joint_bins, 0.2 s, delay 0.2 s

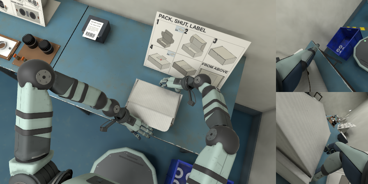R joints 98 10 22 54 -25 -47 -75, 584 -73 862, -4 5 -100, 3 100 5, 81, tips 12 -11 103, 16 81 106, 3 89 105, -11 90 102. L joints 119 18 30 124 -2 -3 -93, 345 28 876, 0 0 -100, 8 100 0, 25, tips 46 -87 63, 23 -121 81, 4 -129 85, -12 -122 82. Torso joints 745. Base. Camera 250 -38 1777, 28 11 -95, 36 -93 -1

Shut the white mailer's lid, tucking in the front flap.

128 128 128 128 128 128 128 255 128 128 128 128 128 128 128 128 128 128 128 128 127 127 129 118 129 124 134 77 128 128 128 128 128 128 128 128 128 127 129 129 128 128 128 128
